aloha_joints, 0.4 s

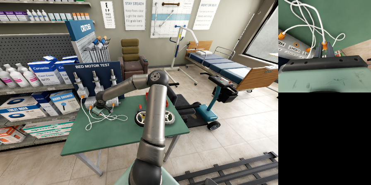R joints 64 49 75 119 -68 38 24, 554 -25 111, 37 16 -91, -40 92 0, 14. Torso joints 531. Base. Camera -7 89 705, 55 -55 -62, -71 -71 0
[1.115, 0.863, 1.312, 2.072, -1.187, 0.671, 0.421, 0.12, 0.531, 0.000, 0.000, 0.000]

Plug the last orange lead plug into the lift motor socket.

[1.147, 0.698, 1.222, 2.055, -1.167, 0.653, 0.802, 0.00, 0.531, 0.000, 0.000, 0.000]
